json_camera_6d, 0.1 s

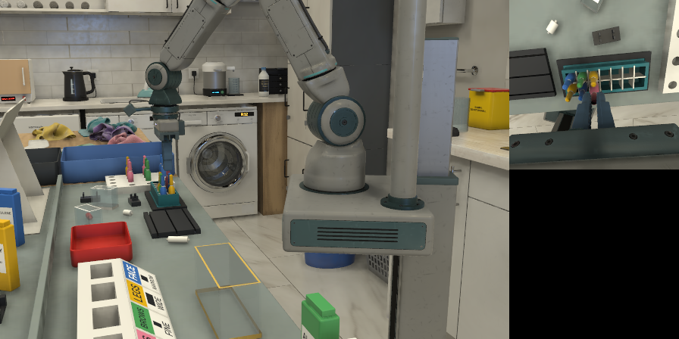R -221 -11 1360, 1 98 22, -30 -21 93, 8. Base. Camera 381, -1 -98 -21
{"arm": {"position": [-0.221, -0.011, 1.360], "rotation": [-0.954, 0.071, -0.291, -0.300, -0.207, 0.931], "gripper": 0.008}, "base": [0.000, 0.000, 0.000]}

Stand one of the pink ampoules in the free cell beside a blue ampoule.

{"arm": {"position": [-0.221, -0.006, 1.361], "rotation": [-0.954, 0.070, -0.290, -0.299, -0.208, 0.931], "gripper": 0.006}, "base": [0.000, 0.000, 0.000]}
